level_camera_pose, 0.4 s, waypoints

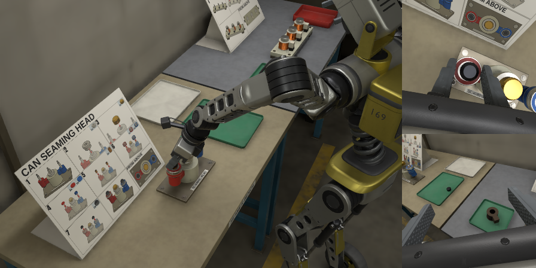R 478 681 1502, -93 34 -12, -16 -9 98, 110. L -90 866 906, -47 87 15, 30 0 95, 37. Base. Camera 1004, -1 65 76, 100 1 0
R620670625407534488484491598110 L478717476453587515530500595037 B500500500

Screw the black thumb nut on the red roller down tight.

R619670625 L477718477497600501530500595037
